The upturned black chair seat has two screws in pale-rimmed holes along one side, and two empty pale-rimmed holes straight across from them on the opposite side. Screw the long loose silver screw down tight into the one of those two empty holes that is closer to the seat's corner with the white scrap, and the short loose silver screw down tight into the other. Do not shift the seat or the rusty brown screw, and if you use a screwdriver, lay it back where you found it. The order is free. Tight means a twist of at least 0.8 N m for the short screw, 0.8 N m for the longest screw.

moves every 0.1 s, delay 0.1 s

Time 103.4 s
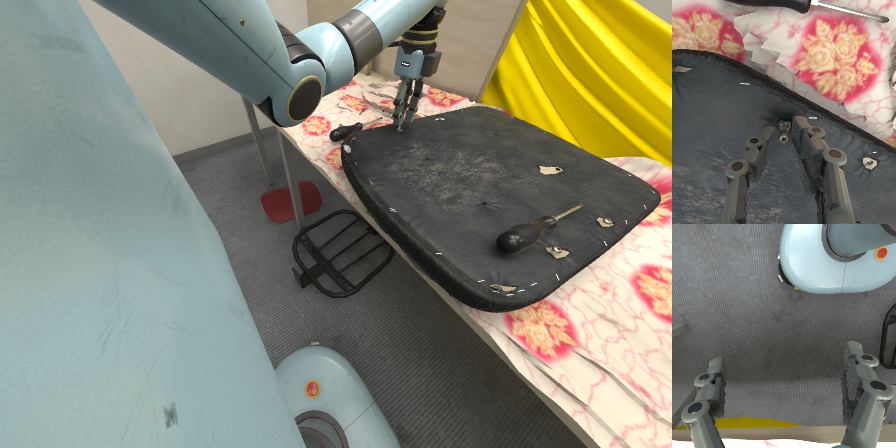C552 R562589196501600501445500584104e495545152 L538565380500600500548500588017e481526327

L500499500500439500500
L500499500499439499500
L500499500499440499500
L499500500500440500500
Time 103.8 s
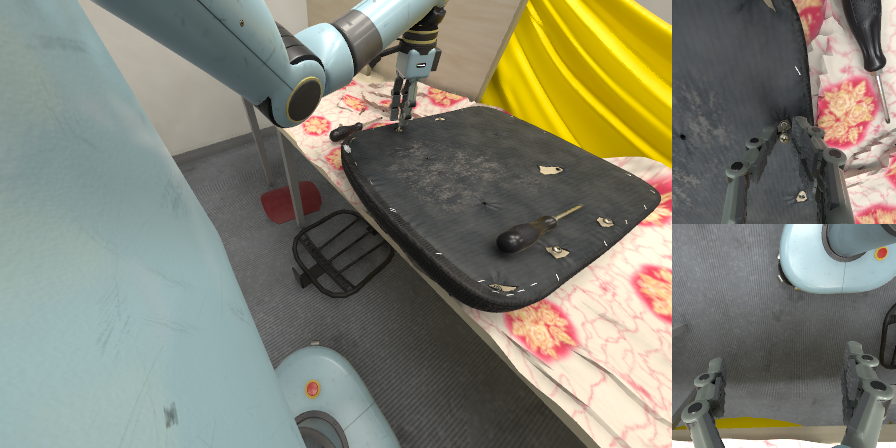C552 R562589196501600501445500584104e495545152 L538565380501600500472500596017e481526327

L500500500500439500500
L500500500499439500500
L500499500499440500500
L500499500500440500500
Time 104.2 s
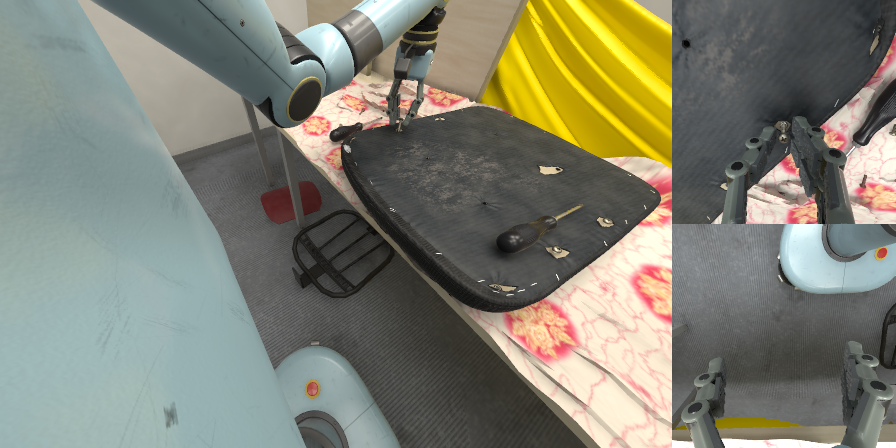C552 R562589196501600501445500584104e495545152 L538565380500600500404500529017e481526327

L500500499500439500500
L499500500500439499500
L499500500500440499500
L500499500500440500500
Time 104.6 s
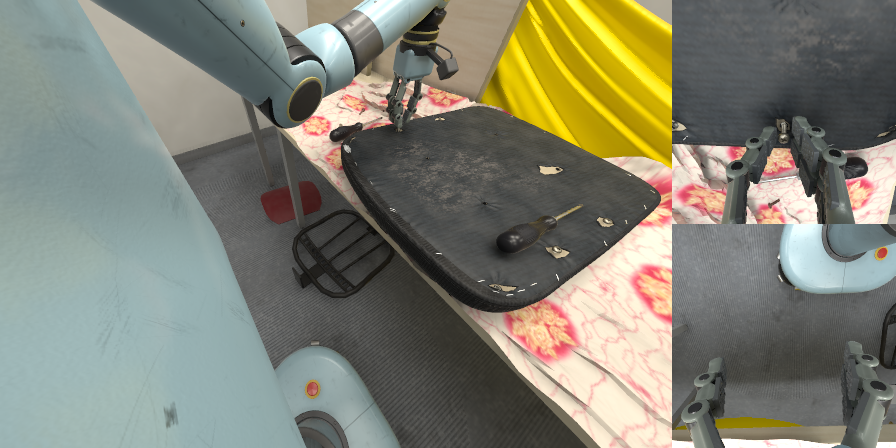C552 R562589196501600501445500584104e495545152 L538565380500600501418500443017e481526327

L500499500499439500500
L500499500499439500500
L499500500500440500500
L500500499500440500500
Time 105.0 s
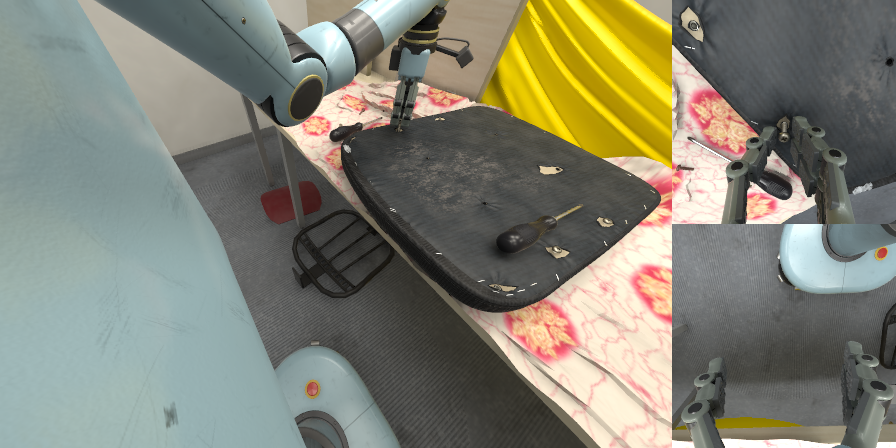C552 R562589196501600501445500584104e495545152 L538565380499600500492500400017e482525327

L500500499500447500491
L500500500500489500500
L500500500500534500500
L500499500500556500500
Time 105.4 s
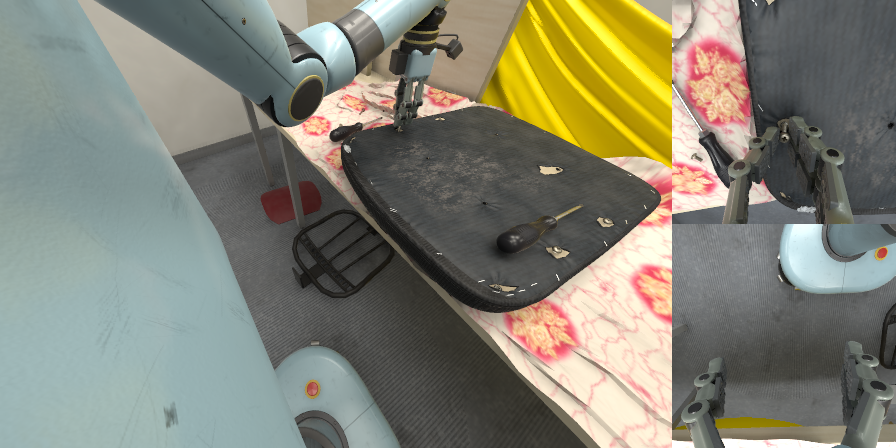C552 R562589196501600501445500584104e495545152 L538565380499600500512500401009e482525327

L500499499501560500500
L500499499501561500500
L499499499500561500500
L499499500500561500500
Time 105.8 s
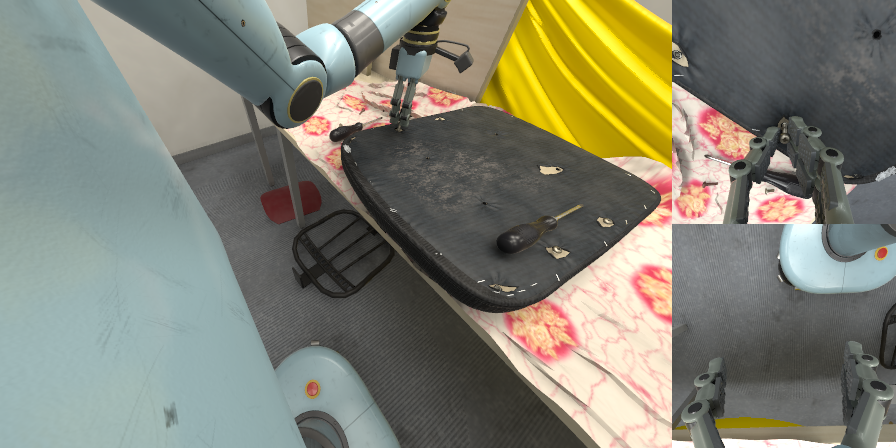C552 R562589196501600501445500584104e495545152 L538565380500600501439500421009e481526327

L499499500500561500500
L499499500500560501500
L499499500500560501500
L499499500501561500500
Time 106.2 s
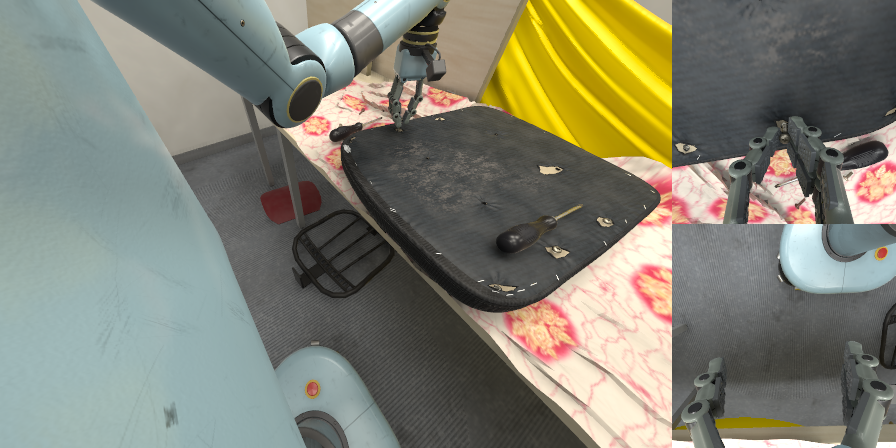C552 R562589196501600501445500584104e495545152 L538565380500600500400500509009e481526327

L499499500501561500500
L499499500501560500500
L499499500500560501500
L499499500500561501500
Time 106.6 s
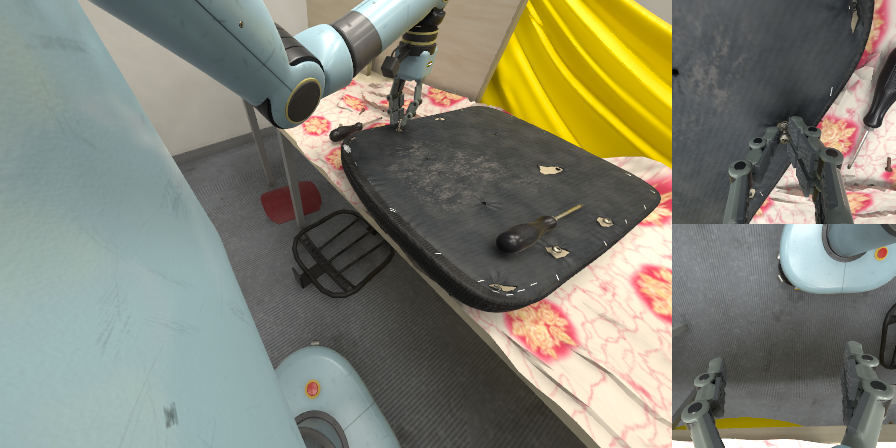C552 R562589196501600501445500584104e495545152 L538565380501600500436500576009e481526327

L499499500501561500500
L499499501501560500500
L500499501501560500500
L500499500501561500500
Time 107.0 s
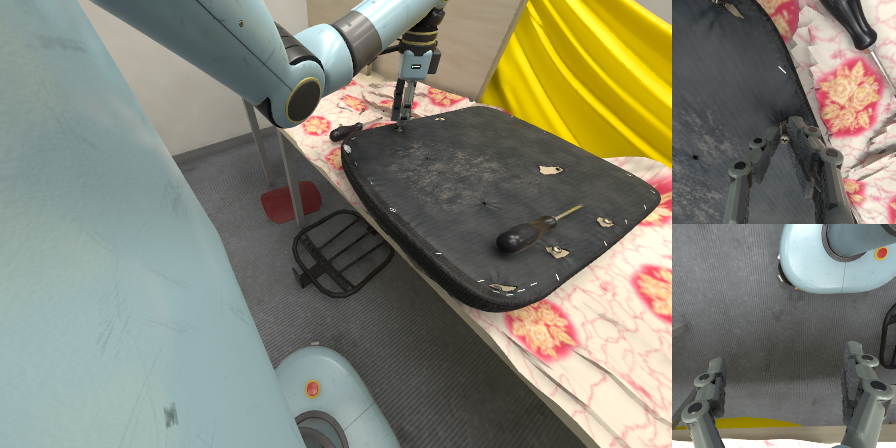C552 R562589196501600501445500584104e495545152 L538565380501600500519500598009e481526327

L500499500501561500500
L500499500501561500500
L500499500500560501500
L500499500500560501500
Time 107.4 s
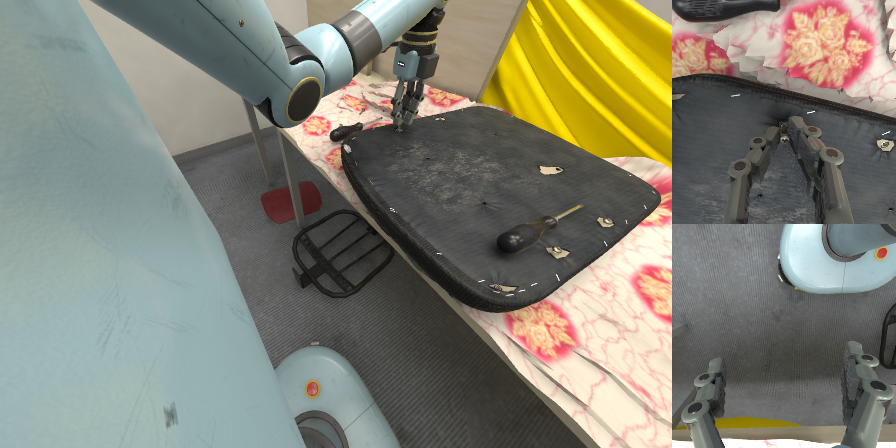C552 R562589196501600501445500584104e495545152 L538565380500600500589500547009e481526327

L500499500501561500500
L500499500501561499500
L500499500500557500500
L500499500500536500500
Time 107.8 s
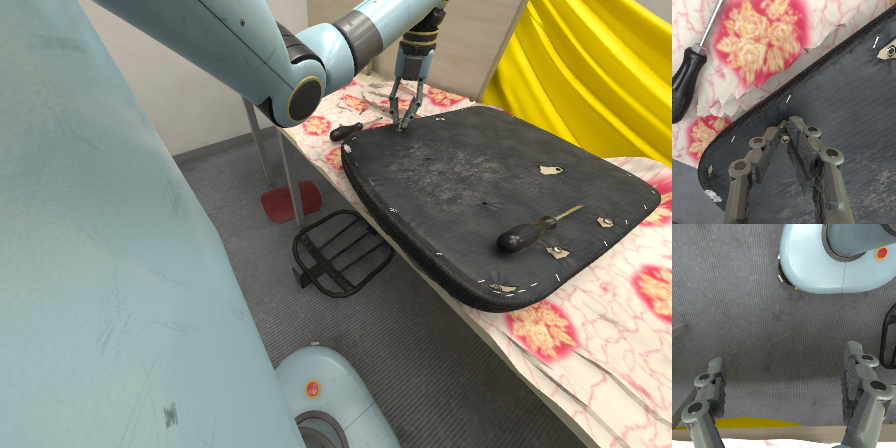C552 R562589196501600501446500584104e495545152 L538565380500600500592500461009e481526327

L500499499500513500500
hold
hold
L500499499500475500508
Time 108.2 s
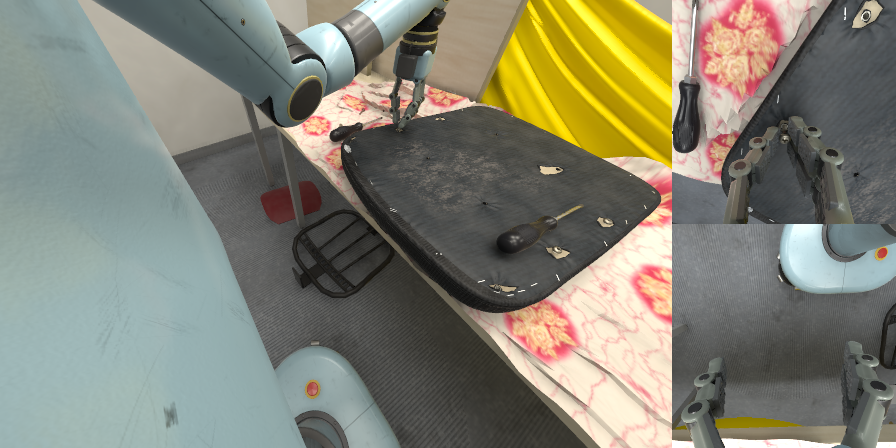C552 R562589196501600501445500584104e495545152 L538565380500600500582500442009e481525327

L500499499500451500500
L500499500500440500500
L500499500499439500500
L500499500499439499500
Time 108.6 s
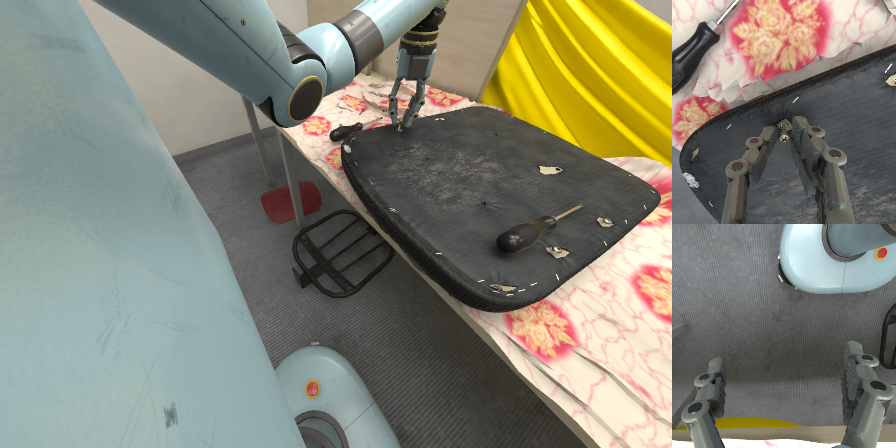C552 R562589196501600501445500584104e495545152 L538565380500600499598500518017e481525327

L500500500500440500500
L499500500500440500500
L500500500500439500500
L500500500500439500500
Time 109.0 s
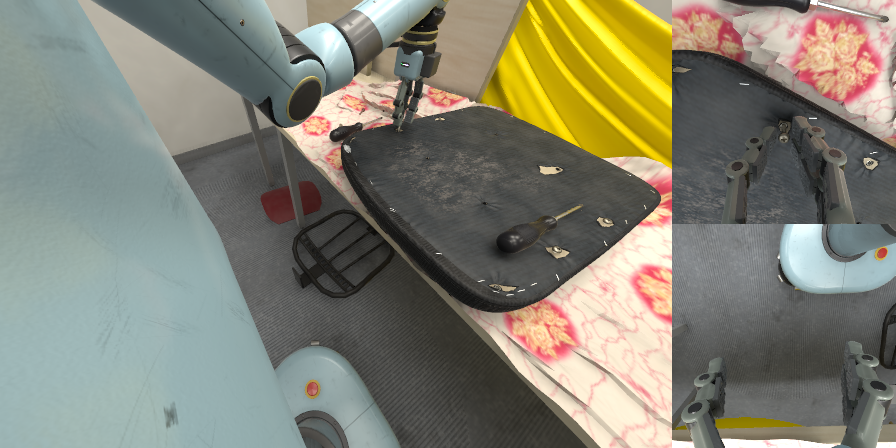C552 R562589196501600501445500584104e495545152 L538565380500600500557500582017e481526327

L500499499499440500500
L500499499499440499500
L500499500500439499500
L500500500500439500500
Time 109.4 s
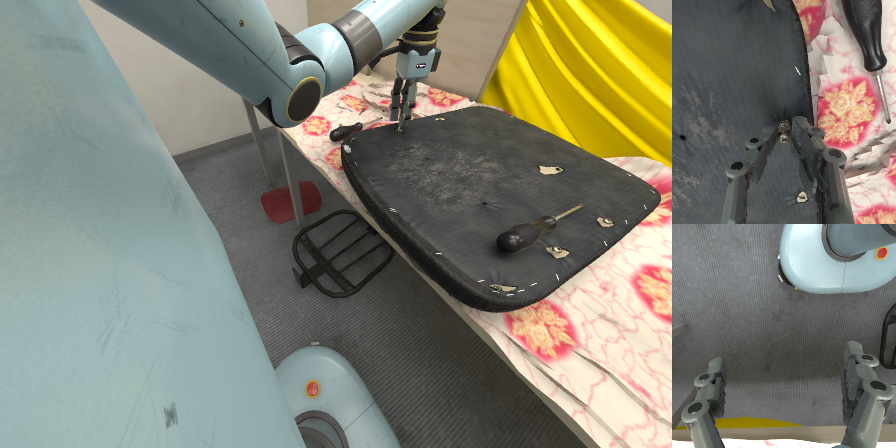C552 R562589196501600501445500584104e495545152 L538565380501600500462500592017e481526327

L500500500499440500500
L500500500499440500500
L499499500500439500500
L500499500500439500500
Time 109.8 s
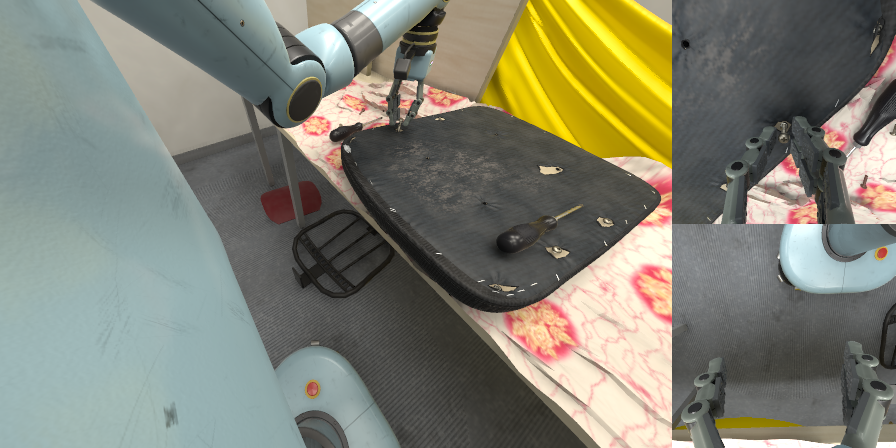C552 R562589196501600501445500584104e495545152 L538565380500600500408500539017e481526327

L500500500500440500500
L500500500500440499500
L499500500500439499500
L499499500499439500500
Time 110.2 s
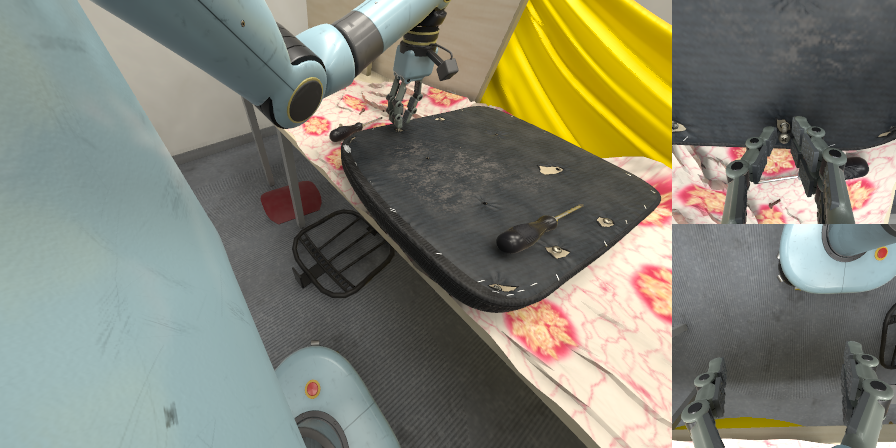C552 R562589196501600501445500584104e495545152 L538565380500600501418500443017e481526327

L500499500499440500500
L500499500500440500500
L500500499500439500500
L500500499500439499500
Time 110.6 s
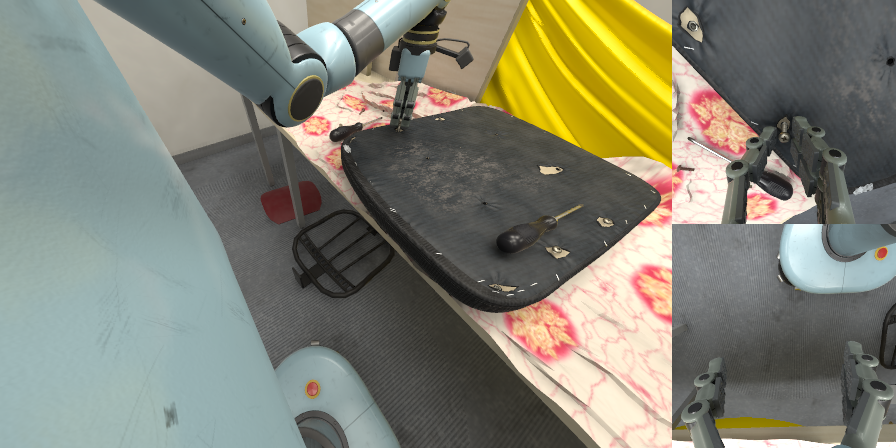C552 R562589196501600501445500584104e495545152 L538565380499600500493500400017e482525327

L500500500500448499491
L499500500500489500500
L500499500500534500500
L500499500500556500500
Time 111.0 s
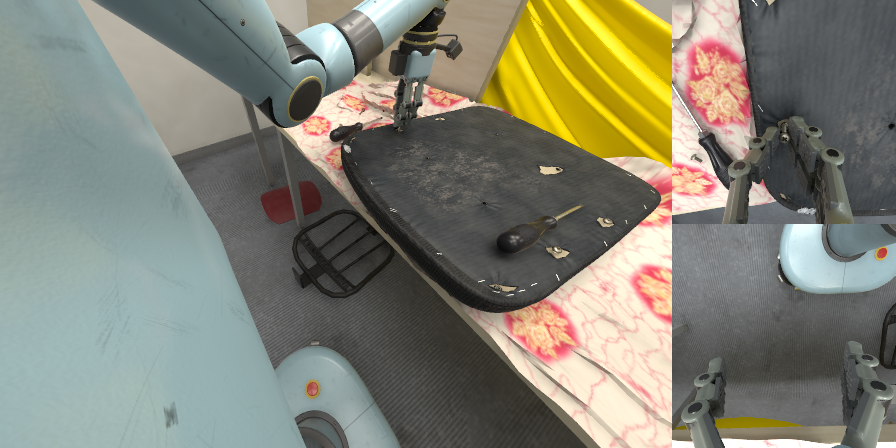C552 R562589196501600501445500584104e495545152 L538565380500600500512500401009e481526327

L500499499500560500500
L500499499501561500500
L500499499501561500500
L499499499501561501500
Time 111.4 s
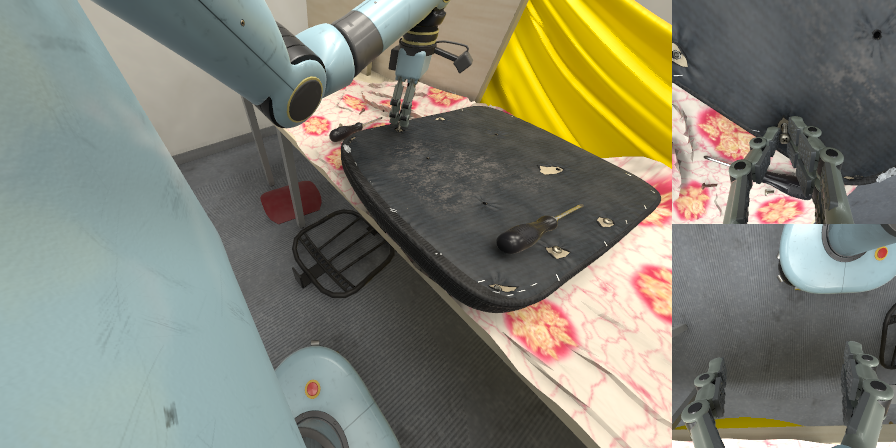C552 R562589196501600501445500584104e495545152 L538565380500600500439500421009e481526327

L499499500500561501500
L499499500500560501500
L499498500500560500500
L499498500500561500500
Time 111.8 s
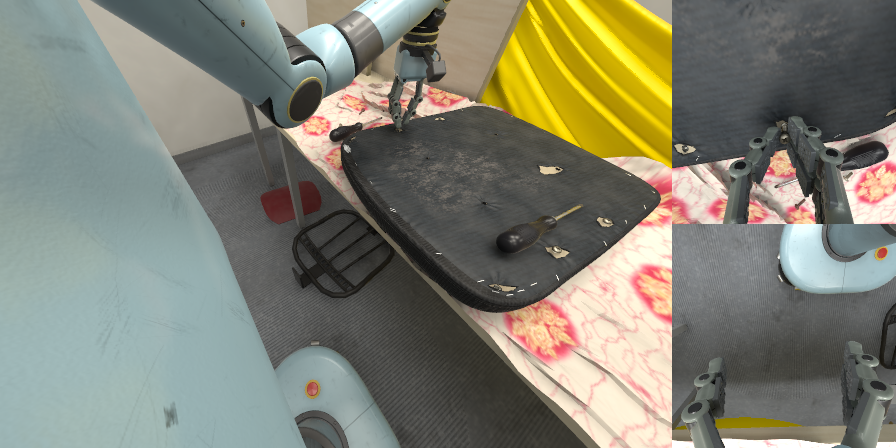C552 R562589196501600501445500584104e495545152 L538566380500600500400500498008e481526327

L499499500501561500500
L499499500501560500500
L499498500501560500500
L499498500501561501500
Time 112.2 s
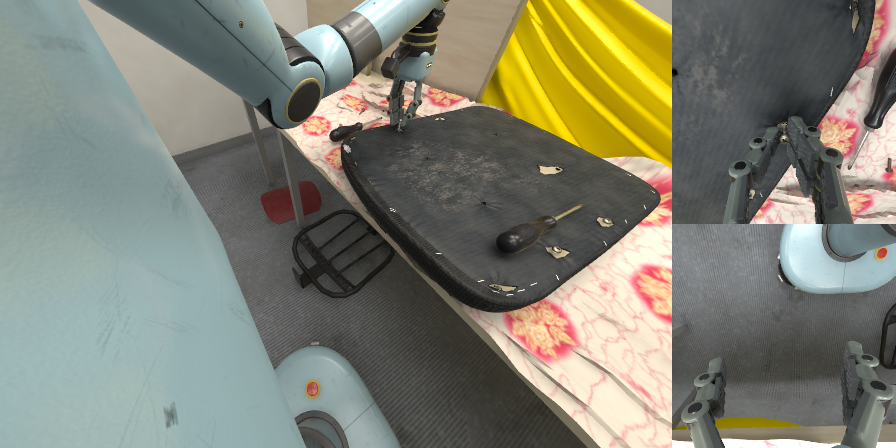C552 R562589196501600501445500584104e495545152 L538566380501600500444500583008e481526327

L499498500501561501500
L500498501500561500500
L500499501500560500500
L500498500501560500500
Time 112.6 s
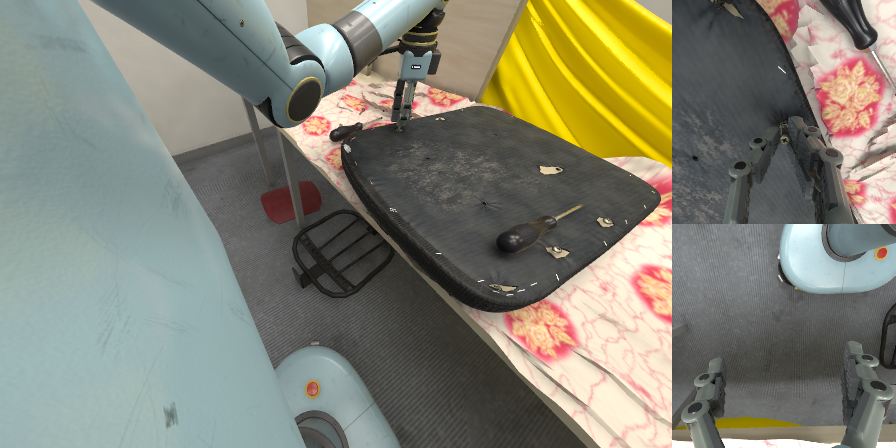C552 R562589196501600501445500584104e495545152 L538566380501600499519501598008e481526327

L500498500501561500500
L500499500501561500500
L500498500501561500500
L500498500501560500500
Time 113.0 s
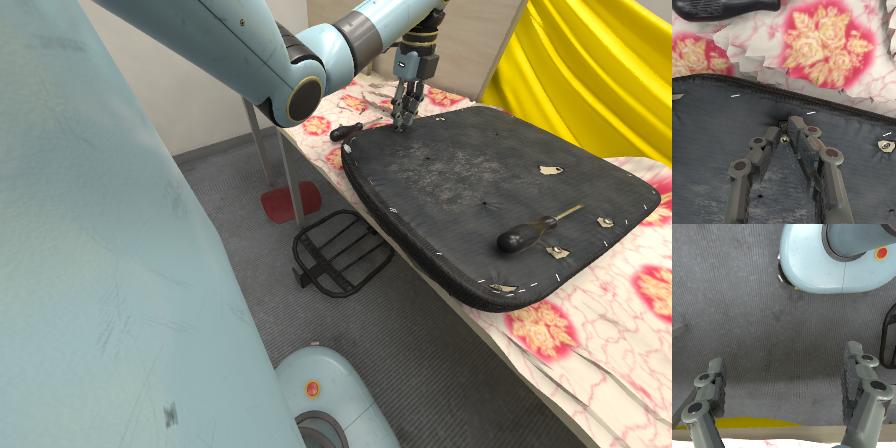C552 R562589196501600501446500584104e495545152 L538566380500600500593500536008e481526327

L500499500500560500500
L500499500500561500500
L500498500500557500500
L500498500500536500500
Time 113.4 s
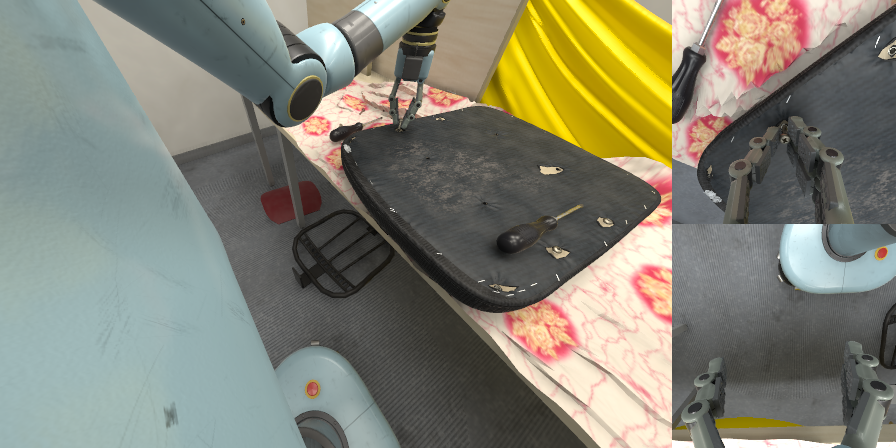C552 R562589196501600501446500584104e495545152 L538566380500600499592500461008e481525327

hold
L500498499501502500500
hold
hold
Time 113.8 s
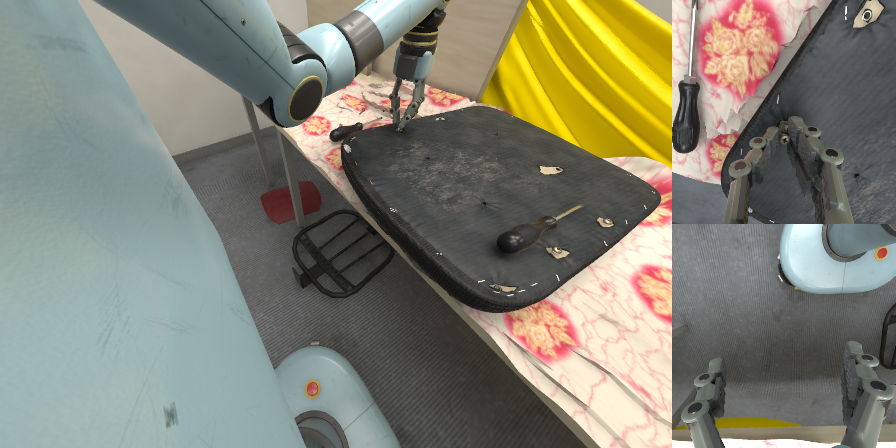C552 R562589196501600501445500584104e495545152 L538566380499600500582500442008e481526327

L500499500499475500508
L500499500499450499500
L500498499500440499500
L499500499500440500500
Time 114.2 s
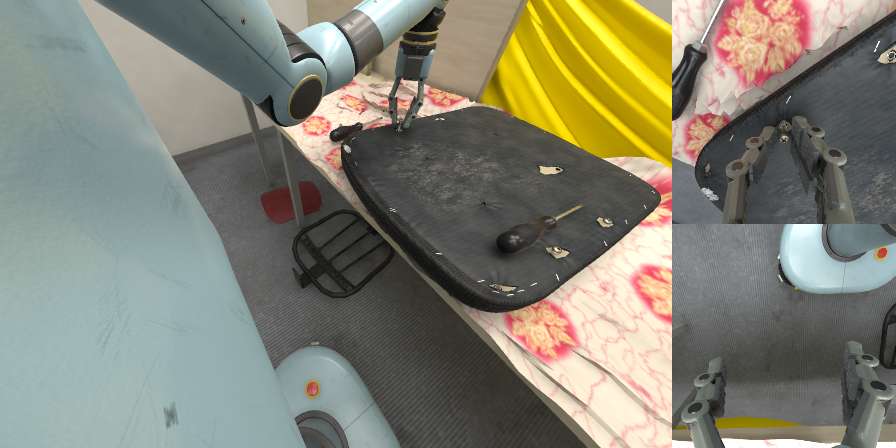C552 R562589196501600501445500584104e495545152 L538565380500600500600500496017e481526327

L500500500499440500500
L500500500499440500500
L500499500500439500500
L499500499500439500500
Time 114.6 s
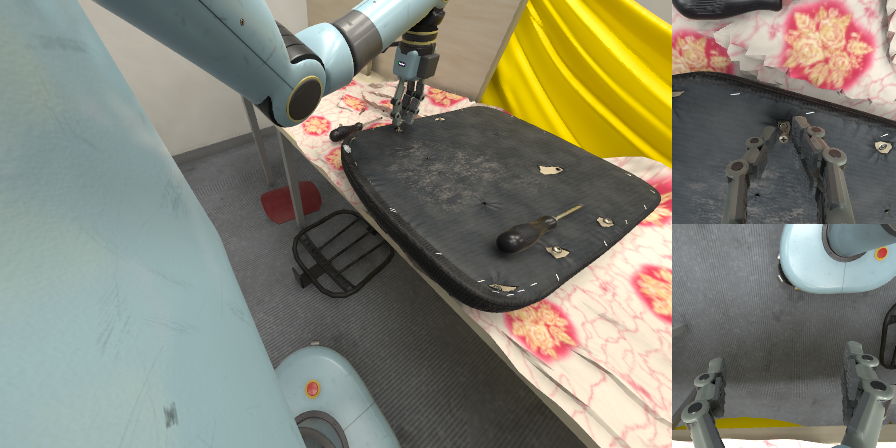C552 R562589196501600501445500584104e495545152 L538565380500600500574500567017e481525327

L500500499499439500500
L500500500499440500500
L500499500500440500500
L500499500500439500500
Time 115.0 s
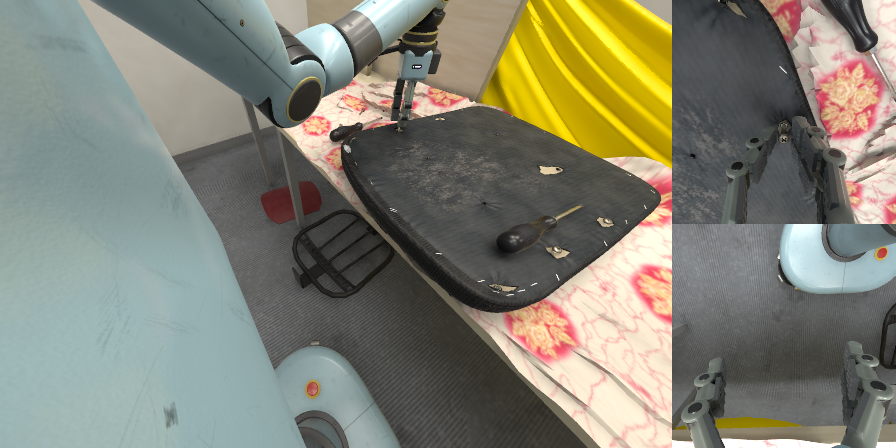C552 R562589196501600501445500584104e495545152 L538566380500600500495500600017e481526327

L500499500499439500500
L500500500499440499500
L500500500500440500500
L499500500500439500500
